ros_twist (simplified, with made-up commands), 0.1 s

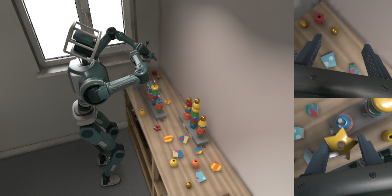R 459 46 255, 34 -8 -94, -24 -97 0, 51. L 580 241 300, 57 39 -72, 57 -82 0, 72. Base. Camera 59 -1300 1166, 22 75 -63, 95 -31 -3

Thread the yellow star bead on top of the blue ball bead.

right_twist: {linear: {x: 0.056, y: -0.017, z: -0.012}, angular: {x: 0.00, y: 0.00, z: 0.00}}
right_gripper: {position: 0.041}
left_twist: {linear: {x: 0.004, y: 0.005, z: 0.000}, angular: {x: 0.00, y: 0.00, z: 0.00}}
left_gripper: {position: 0.072}
cmd_vel: {linear: {x: 0.000, y: 0.000}, angular: {z: 0.00}}
